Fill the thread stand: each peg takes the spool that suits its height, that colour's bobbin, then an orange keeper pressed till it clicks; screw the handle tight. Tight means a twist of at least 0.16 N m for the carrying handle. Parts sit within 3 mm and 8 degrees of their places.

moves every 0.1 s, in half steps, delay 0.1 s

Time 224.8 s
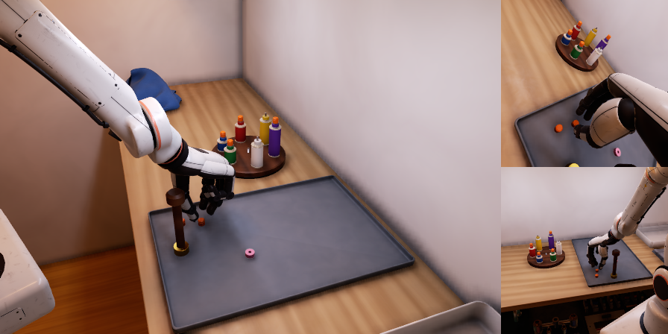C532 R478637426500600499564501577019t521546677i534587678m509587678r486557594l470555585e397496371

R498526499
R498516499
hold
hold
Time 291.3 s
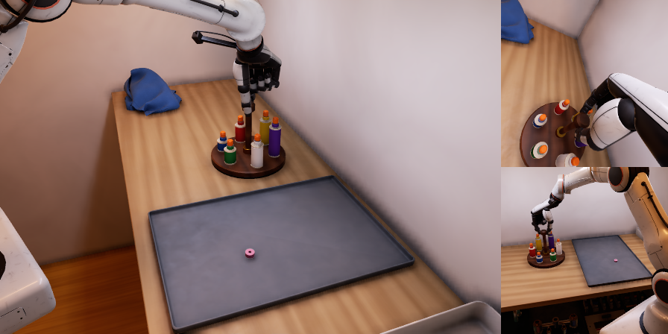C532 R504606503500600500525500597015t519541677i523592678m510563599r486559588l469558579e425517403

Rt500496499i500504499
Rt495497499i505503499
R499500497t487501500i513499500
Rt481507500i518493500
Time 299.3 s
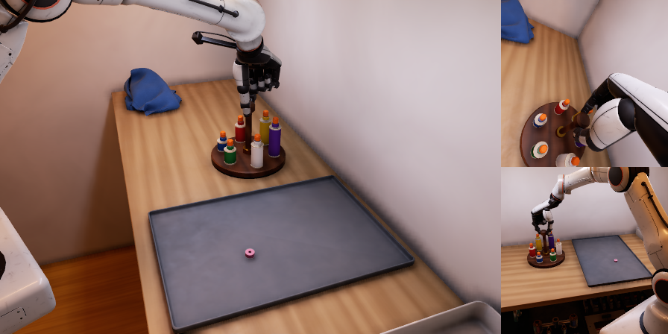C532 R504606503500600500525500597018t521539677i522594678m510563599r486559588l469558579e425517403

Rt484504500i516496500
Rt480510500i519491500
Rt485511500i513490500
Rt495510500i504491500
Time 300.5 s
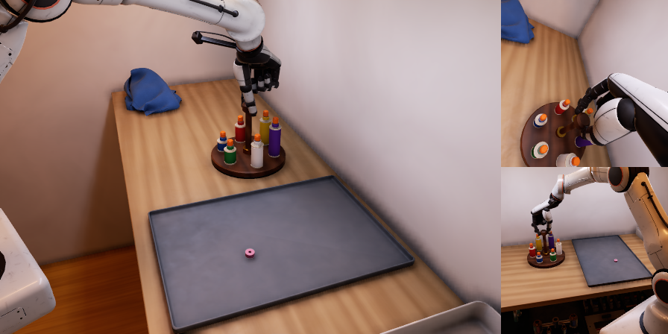C532 R504606503500600500525500597007t504546676i537586678m510563599r486559588l469558579e425517403

Rt515507498i491494497
Rt514509498i492492498
Rt512510498i495491498
Rt505499500i496500500
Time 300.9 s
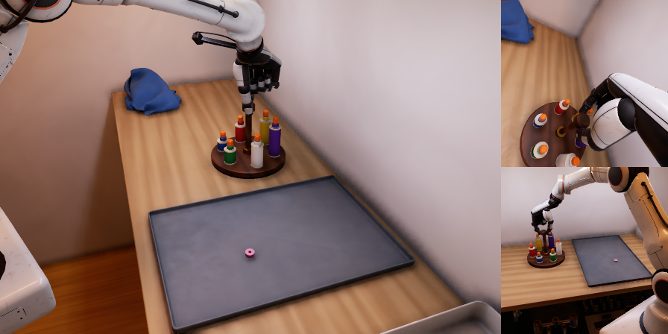C532 R504606503500600500525500597015t516541677i525592678m510563599r486559588l469558579e425517403

Rt502496499i498503499
Rt501495499i500504499
Rt495497500i505502500
Rt487502500i513499500
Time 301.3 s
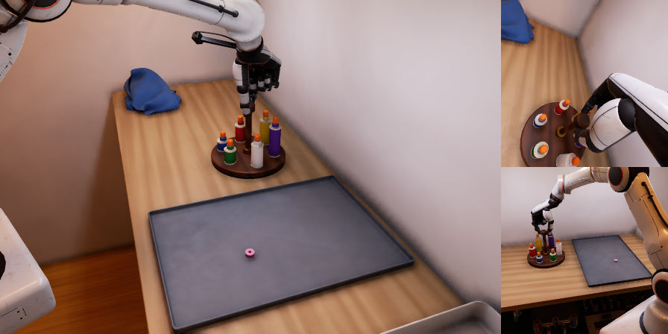C532 R504606503500600500525500597020t521537676i521595677m510563599r486559588l469558579e425517403

Rt480508500i518493500
Rt482511500i517490500
Rt491510500i509490500
Rt501510500i500490499
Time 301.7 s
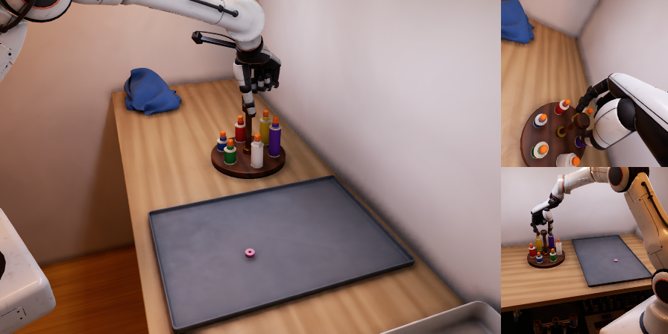C532 R504606503500600500525500597013t501542676i540590678m510563599r486559588l469558579e425517403

Rt508511499i494489498
Rt510507500i494492498
Ri495494498
Rt510504500i495495498
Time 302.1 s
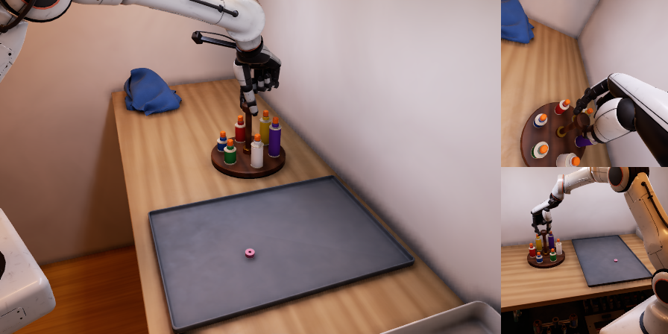C532 R504606503500600500525500597002t501550676i541583678m510563599r486559588l469558579e425517403

Rt511504499i494495497
Rt513504498i492495497
Rt513505498i490495497
Rt514506497i490494497
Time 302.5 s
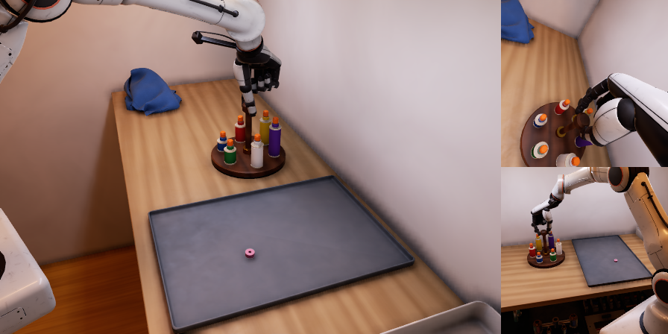C532 R504606503500600500525500597008t506545677i536587678m510563599r486559588l469558579e425517403

Rt513508497i491493497
R499498497t512509497i493491497
Rt507500500i495500500
Rt504498500i498502500
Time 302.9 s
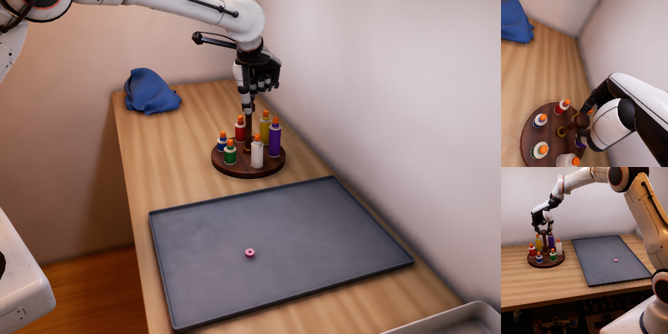C532 R504606503500600500525500597016t517540676i523592678m510563599r486559588l469558579e425517403

Rt502496500i500505500
Rt498497500i503503500
Rt490500500i510500500
Rt482505500i516495500
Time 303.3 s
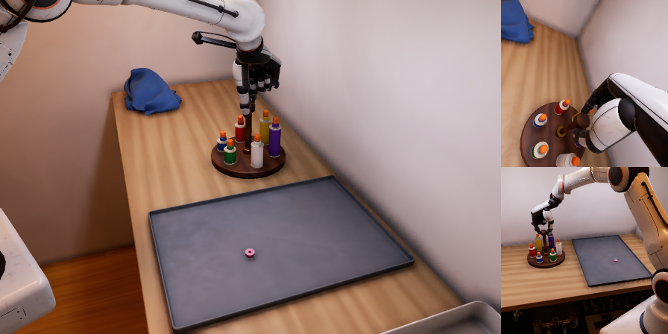C532 R504606503500600500525500597021t521537676i522596678m510563599r486559588l469558579e425517403

Rt480510500i518491500
Rt487511500i512490500
Rt497511499i503490499
Rt506511499i496490498
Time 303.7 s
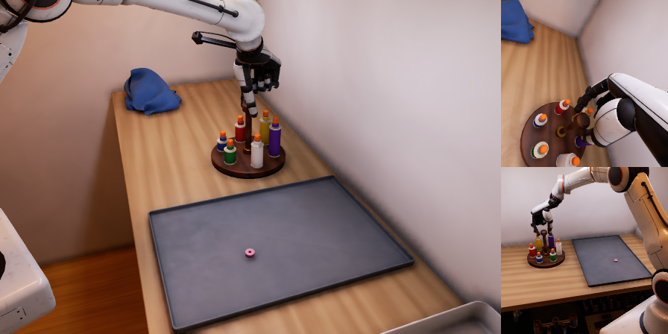C532 R504606503500600500525500597010t499544677i542588678m510563599r486559588l469558579e425517403

Rt509510499i494490497
Rt509505500i495493498
Rt510504500i495494498
Rt511503500i494495498
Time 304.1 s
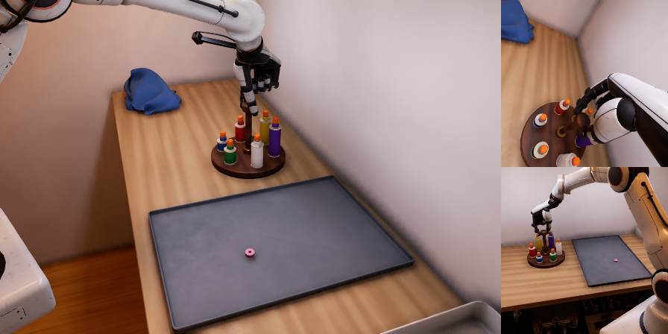C532 R504606503500600500525500597001t501551676i541583678m510563599r486559588l469558579e425517404

Rt512503499i492495497
Rt513504498i491495497
Rt514505498i490494497
Rt514507498i491493497
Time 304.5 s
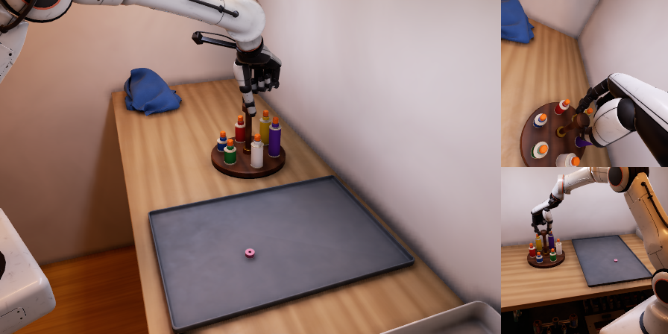C532 R504606503500600500525500597010t507545676i534589678m510563599r486559588l469558579e425517404

Rt513508497i492492497
Rt511510497
Rt505499500i497501500
Rt502496500i499504500
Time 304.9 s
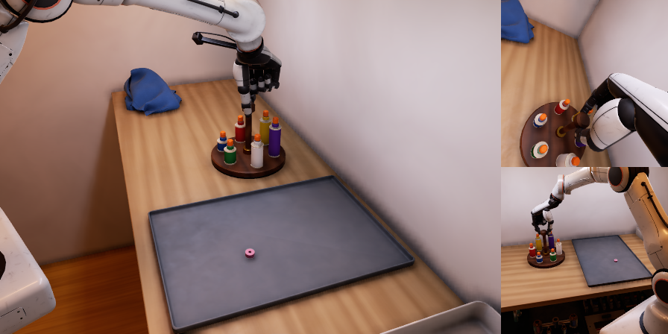C532 R504606503500600500525500597016t519540676i522592678m510563599r486559588l469558579e425517403

Ri500504500
Rt494498500i507502500
Rt485502500i514498500
Rt480508500i519492500
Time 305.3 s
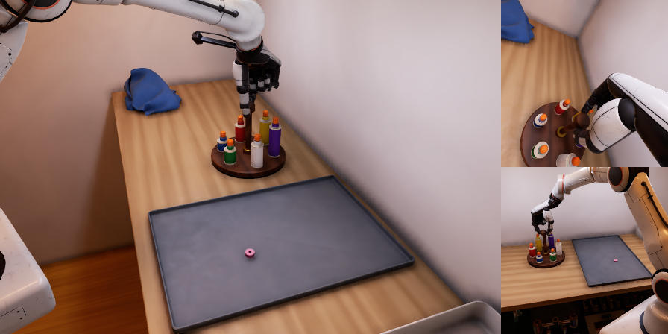C532 R504606503500600500525500597021t519537676i523596678m510563599r486559588l469558579e425517403

Rt483510500i515490500
Rt493511499i507490499
Rt503511499i498490498
Rt508511499i494489498
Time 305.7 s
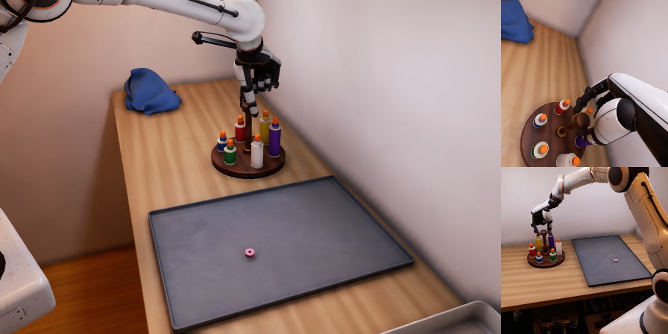C532 R504606503500600500525500597007t498546676i543586678m510563599r486559588l469558579e425517404

Rt509506500i494492498
Rt509505500i495494498
Rt510504500i494495498
Rt512504499i493495497
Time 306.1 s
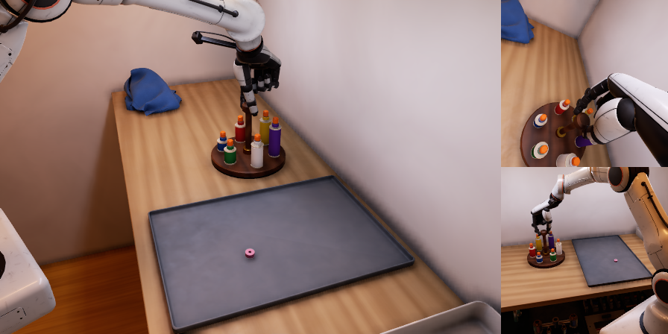C532 R504606503500600500525500597003t501549676i540584678m510563599r486559588l469558579e425517403

Rt514504498i492495497
Rt514504498i491495497
Rt514506498i491494497
Rt513508498i491492498
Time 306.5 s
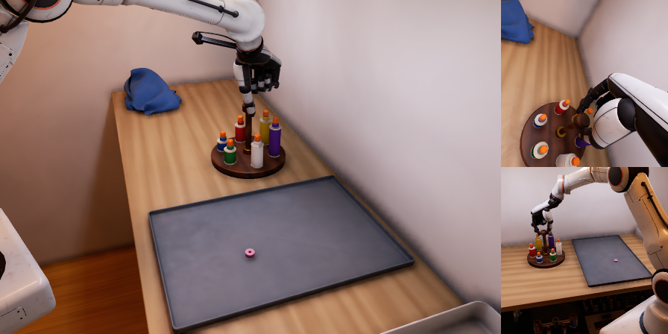C532 R504606503500600500525500597011t509543676i532589678m510563599r486559588l469558579e425517404

Rt511509498
Rt506499500i495500500
Rt505497500i498503500
Rt504496499i499505499
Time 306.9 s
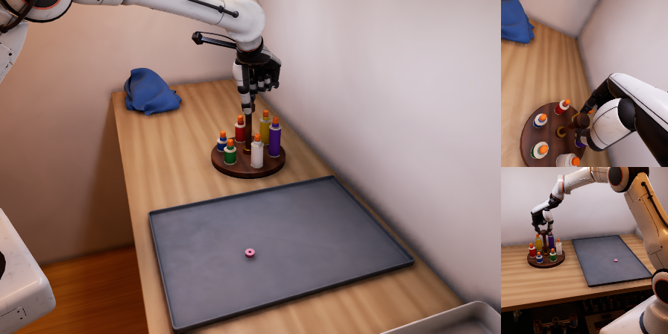C532 R504606503500600500524500597016t517540677i523592678m510563599r486559588l469558579e425517403

Rt498497499i504503499
Rt488500500i511500500
Rt481506500i517494500
Rt481510500i518490500
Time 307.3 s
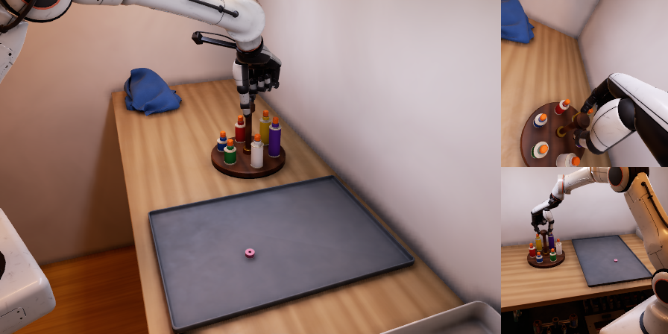C532 R504606503500600500525500597022t517536676i526596678m510563599r486559588l469558579e425517403

Rt489511500i510490500
Rt499511500i501490499
Rt507511500i495490498
Rt509510499i494490497
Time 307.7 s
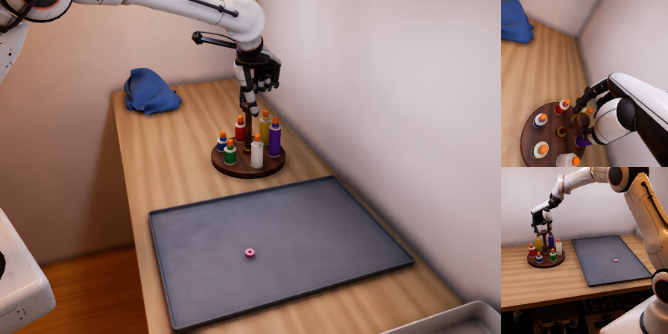C532 R504606503500600500525500597004t499548676i542585678m510563599r486559588l469558579e425517403

Rt509505500i495493498
Rt510504500i495494498
Rt511503500i493495498
Rt513503499i492496497
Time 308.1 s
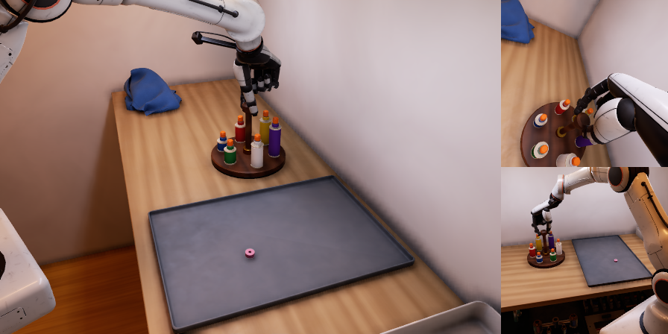C532 R504606503500600500524500597003t501549676i539584678m510563599r486559588l469558579e425517404

Rt516503498i491496497
Rt517504498i490495497
Rt518504499i491493498
Rt516507499i492492498
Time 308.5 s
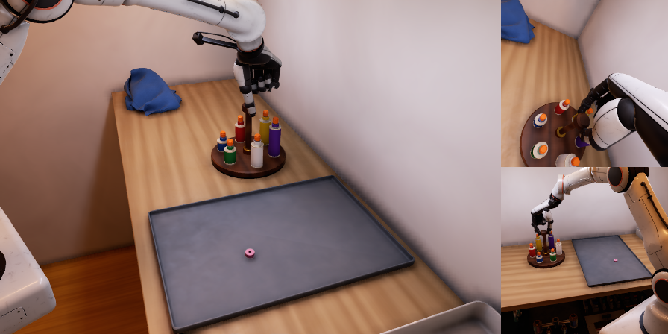C532 R504606503500600500524500597012t509543675i529590678m510563599r486559588l469558579e425517404

Rt514509498
Rt509506499i498493498
Rt507499500i499500499
Rt506494500i499504499
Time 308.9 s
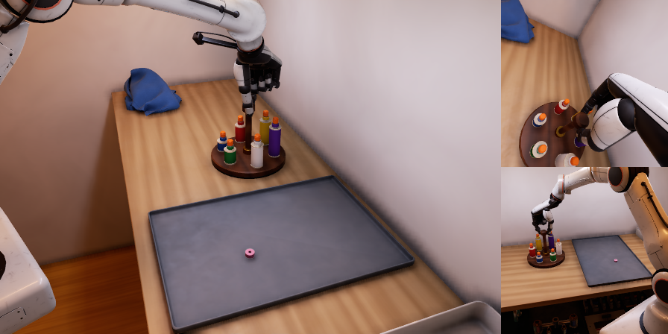C532 R505606503500600500524500597015t515542676i522592678m510563599r486559588l469558579e425517403

Rt506495500
Ri500503500
hold
hold
R499500497
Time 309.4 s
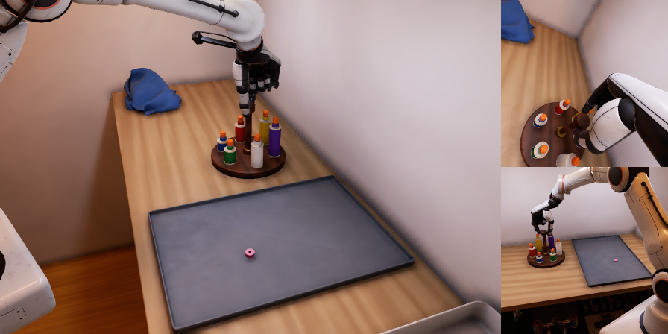C532 R504606503500600500525500597022t521536676i522597678m510563599r486559588l469558579e425517403

Rm500500503r500499502l500499501
Rt500500501m499498506r500500503l500499502
Rr500500503
Rt500504500i500497500m499500504r500499504l501498505
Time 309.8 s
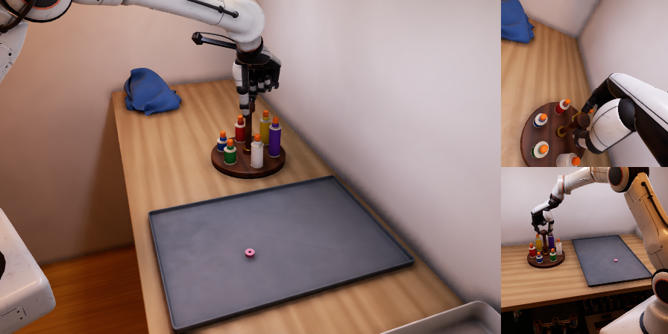C532 R504606503500600500525500597022t521536676i522597678m509561603r486559590l469557581e425517403

Rt500505500l501498504
Rt500505500
Rt500504500i500496500
Rt500498500
Ri499500500
R498498499t501511498i501492498m500500499r500500499l501500499
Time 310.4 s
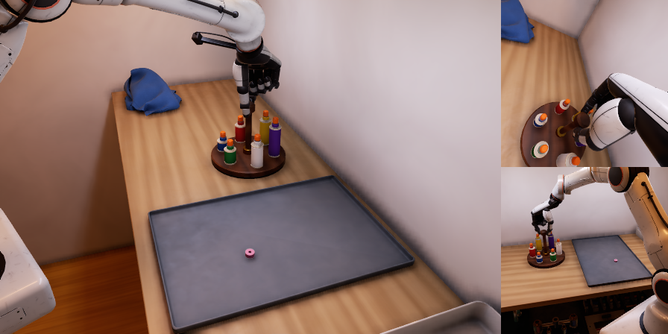C532 R504606503500600500525500597018t521539677i522594678m509562605r486557594l470555585e425517403

Rt502523494i503481494m500500496r500500496l501501496
Rt503533490i504471490m500500495
Rt503530490m500500495r500500496l501501496
Rt503530490m500500495r500500496l501501496
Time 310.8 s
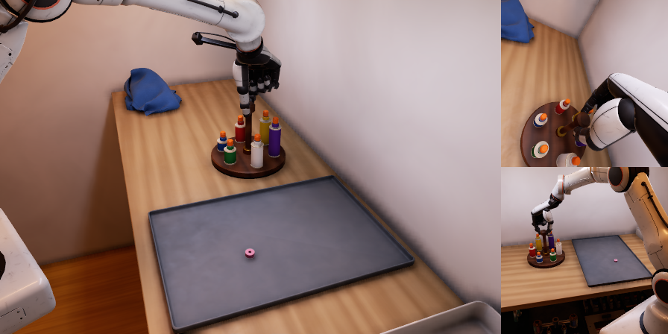C532 R504606503500600500525500597014t521542676i522592677m509562601r486557590l470556581e425517403

Rm500500496r500500496
Rm500500496r500501496l500501497
Rm500500496r500501496l500501497
hold
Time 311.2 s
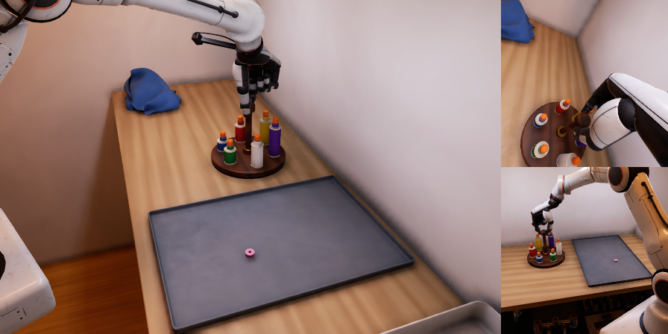C532 R504606503500600500525500597014t521542676i521592677m509562596r486558585l470557577e425517403

R500496500500504500500m500500496r499501496l500501497
R500496500500508500500
R499496497501512498500m500501497r499501497l500501498
R501496498501514498500
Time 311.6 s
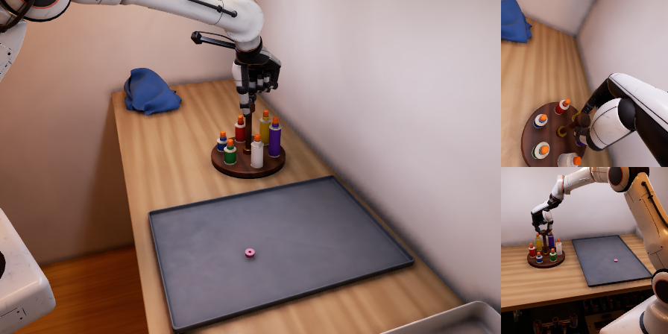C532 R504606503500600500528501596014t520542676i521592677m509562591r486559581l469559574e425517404

R501496498501514498500m500502498r500502498l500501499
R501496498500514500500
R501496498500514500500
R501496498501514498500t508530490r500501500
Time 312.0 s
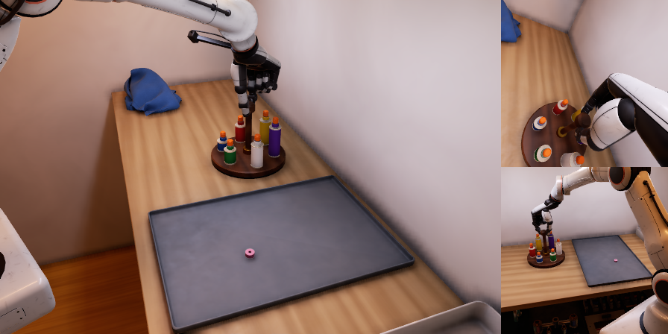C532 R504606503499600500537500593015t517542676i521592677m509564589r486560579l469560572e423515403

R501496498501514498500
R501496498501510498500
R501496498501506498500
R499498497500500500500t509531490
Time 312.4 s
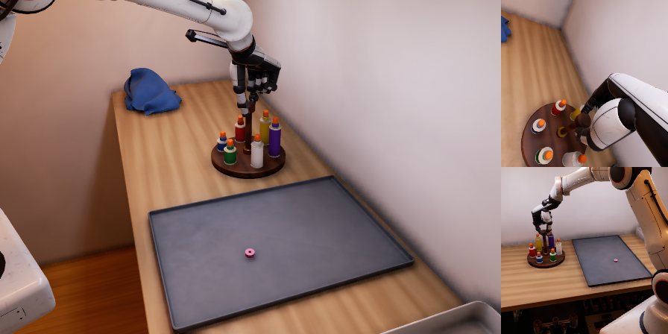C532 R504606503500600500544500590015t517542676i521592677m509564589r486561580l469560572e421514403

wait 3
Rt510531490
hold
R499498497500504500500
R499498497500508500500
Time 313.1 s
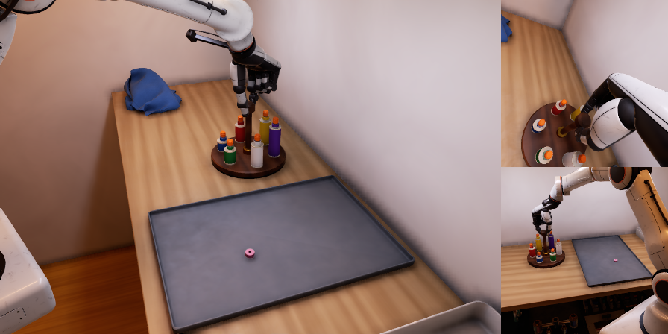C532 R504606503500600500543500590015t518542676i521592677m509564589r486561580l469560572e421514403

R498498499500508500500
R498498499501506498500
R499498497501506498500
R499498497500506500500t511531490i504473491
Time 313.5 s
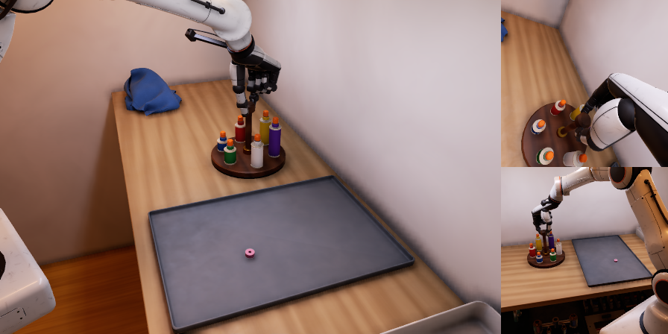C532 R504606503500600500547500589015t518542676i521592677m509564589r486561580l469560572e421514403

hold
R501498498500504500500
hold
hold
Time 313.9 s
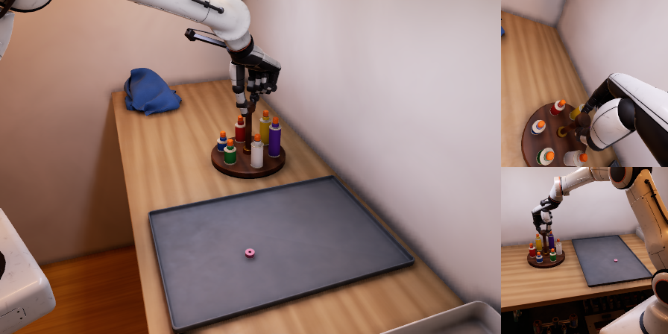C532 R504606503499600500548500587015t518542676i521592677m509564589r486561580l469560572e420514403

Rt507519495i502484496
Rt501503499i500497499
Rt500499500i500501500
R499498497t500499500i500501500
Rt501499500i500502500
R499498497500502500500t501498500i500502500
Rt502491500i500508500m500498504r500499502l501498503
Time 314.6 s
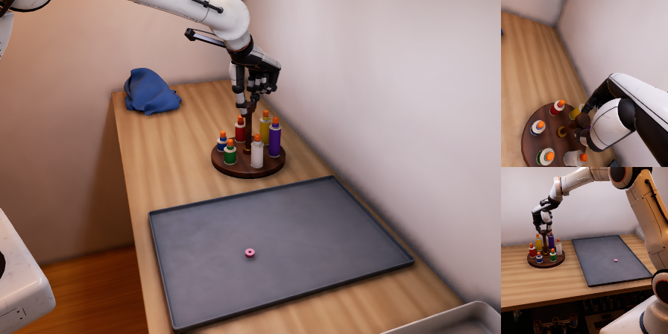C532 R504606503499600500549500587019t518539676i521595677m509564589r486561580l469560572e420514403

Rt502486500i500514500m500498510r500495505l500498504
Ri500511500m500497511r500497509l501497508
Rt501494500i500505500m500499510r500499505l500499504
Rt501499500m500500507r500500504
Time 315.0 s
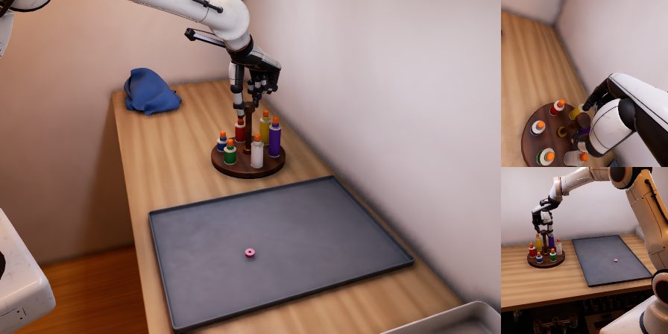C532 R504606503499600500550500587037t520526676i521608678m509561599r486557587l469557578e420514403

Rr500500503l500500502
R498490499r500498504
R498472499r500500503
R500452491m500500501r500500503l501500502
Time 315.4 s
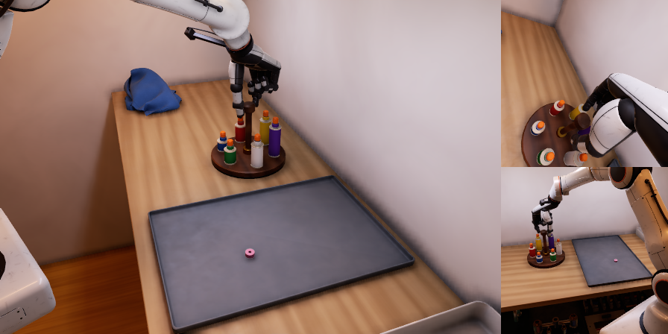C532 R504605503499600500550500587037t521526676i521607678m509562605r486556591l469557581e420514403

R505440475l501500502
R511444456r500501502
R516466435500500500500l500499502
R518488423
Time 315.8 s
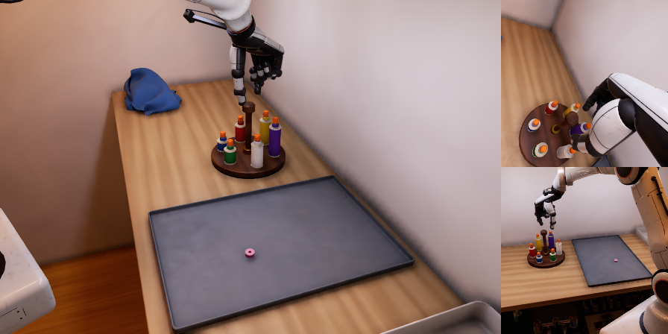C532 R505594497500600500550500587037t521526676i521607678m509562605r486557593l470557583e418510398

R518498428
R514500439l501500501
R510502455
R506500473
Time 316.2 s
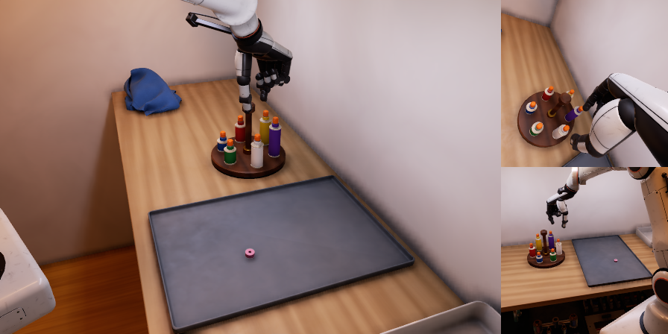C532 R509594482500600501550499587037t521526676i521607678m509562605r486557594l470556585e416506391

R502500488
hold
hold
hold
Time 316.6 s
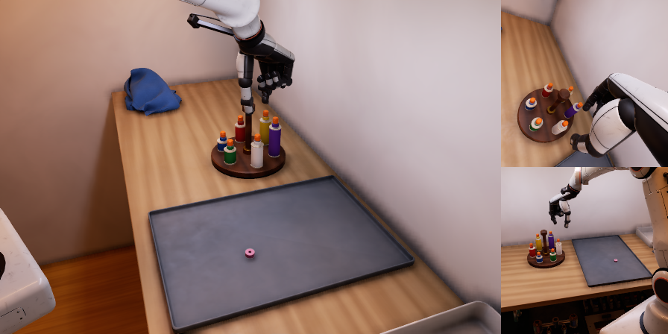C532 R510594480500600500550500587037t521526676i521607678m509562605r486557594l470556585e416506390

hold
hold
hold
hold
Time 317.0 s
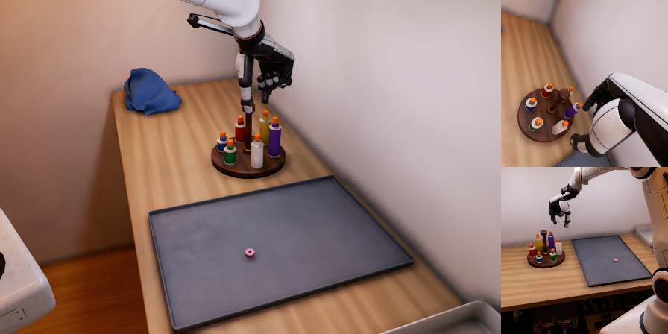C532 R510594480500600500550500587037t521526676i521607678m509562605r486557594l470556585e416506390

hold
hold
hold
hold
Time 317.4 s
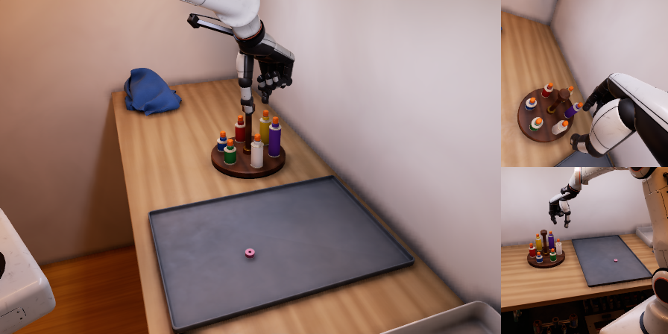C532 R510594480500600500550500587037t521526676i521607678m509562605r486557594l470556585e416506390

done
